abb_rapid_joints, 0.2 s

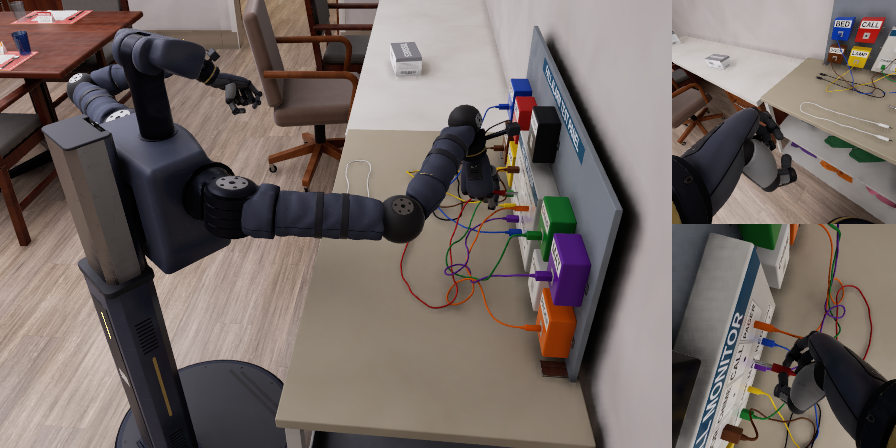R joints 80 47 -62 70 -121 100 -7, 673 -430 147, 71 3 -70, -62 -45 -64, 0, tips 18 36 106, 18 59 108, 7 45 63, -10 43 56, -22 42 50. L joints 106 88 -86 132 90 -60 62, 437 250 224, 4 -50 -87, -100 -7 0, 13, tips 17 -27 107, 17 -67 107, 6 -43 74, -10 -40 66, -21 -39 59. Torso joints 594. Base. Camera -424 -1126 941, 53 63 -57, 75 -66 -4
T_ROB_R: MoveAbsJ [80.3,47.1,-62.3,69.9,-121.3,100.1,-6.6], vmax, fine, tool0;
T_ROB_R: g_MoveTo 0.3;
T_ROB_R: Set_thumb [18.1,36.4,106.2];
T_ROB_R: Set_index [18.3,58.7,107.7];
T_ROB_R: Set_middle [6.6,44.7,62.5];
T_ROB_R: Set_ring [-10.5,43.3,55.9];
T_ROB_R: Set_little [-22.0,41.8,50.4];
T_ROB_L: MoveAbsJ [106.3,87.6,-86.4,131.7,90.2,-60.0,62.5], vmax, fine, tool0;
T_ROB_L: g_MoveTo 13.3;
T_ROB_L: Set_thumb [17.0,-26.8,106.6];
T_ROB_L: Set_index [17.4,-67.2,107.4];
T_ROB_L: Set_middle [5.7,-43.0,73.7];
T_ROB_L: Set_ring [-9.6,-39.9,65.6];
T_ROB_L: Set_little [-20.9,-38.8,59.4];
Set_torso [594.0];
Set_base [0.0,0.0,0.0];

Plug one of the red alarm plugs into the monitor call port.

T_ROB_R: MoveAbsJ [80.1,47.2,-62.3,69.7,-121.5,99.6,-6.7], vmax, fine, tool0;
T_ROB_R: g_MoveTo 0.0;
T_ROB_R: Set_thumb [18.9,43.1,103.0];
T_ROB_R: Set_index [19.3,53.5,104.6];
T_ROB_R: Set_middle [6.6,44.4,63.0];
T_ROB_R: Set_ring [-10.7,43.5,55.8];
T_ROB_R: Set_little [-21.2,41.0,51.1];
T_ROB_L: g_MoveTo 13.2;
T_ROB_L: Set_thumb [16.8,-26.7,106.6];
T_ROB_L: Set_index [17.4,-67.3,107.5];
T_ROB_L: Set_middle [5.7,-43.1,73.8];
T_ROB_L: Set_little [-21.3,-38.1,58.7];
